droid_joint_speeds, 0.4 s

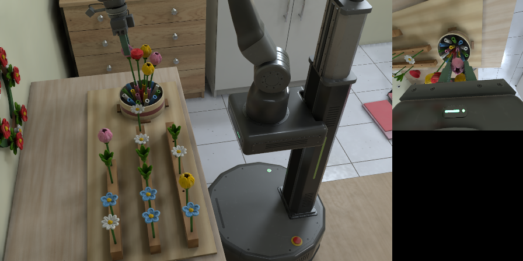R joints 16 33 71 9 86 -13, 522 -163 222, -12 20 -97, -9 -98 -19, 29. Torso joints 436. Base. Camera 505 1096 1030, -12 -71 -69, -98 17 0

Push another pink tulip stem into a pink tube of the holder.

[-0.01, 0.01, 0.03, 0.00, -0.05, 0.00, 0.76, 0.000, 0.000, 0.000, 0.000]
